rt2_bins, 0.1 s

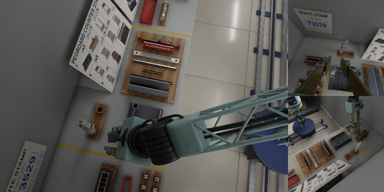R 1091 367 278, 48 0 -88, 0 -100 0, 42. Camera 958 441 1096, 7 -31 -95, -98 -22 0

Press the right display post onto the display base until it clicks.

0 136 125 131 128 129 128 189
